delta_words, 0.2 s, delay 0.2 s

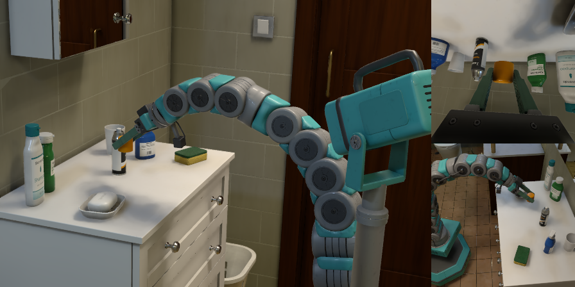R -215 546 1748, -66 62 42, -53 0 -85, 38. Camera 1402, 1 30 96, 100 -4 0

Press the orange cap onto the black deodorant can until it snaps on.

R left 22 up 40 away 78 cw 3 close 38
